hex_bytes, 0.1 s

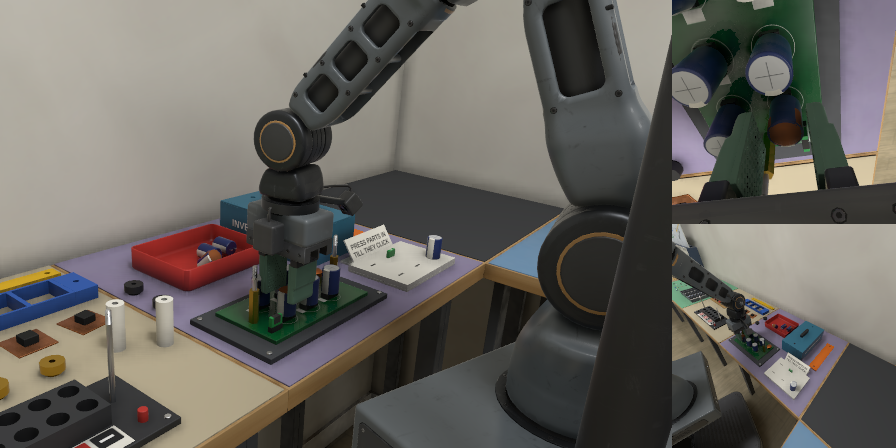R -40 318 698, 0 100 0, 80 0 -60, 34. Base. Camera 378, 2 32 95, 100 -7 0

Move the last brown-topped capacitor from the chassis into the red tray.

7FE800807800800800A49800800800
